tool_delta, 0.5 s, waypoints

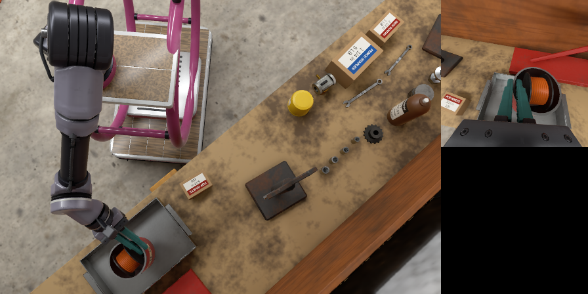R -208 1033 -82, 55 66 -51, -69 1 -73, 7. Camera 1238, 1 98 18, 100 -1 0

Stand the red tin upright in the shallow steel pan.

R464499533499500499493
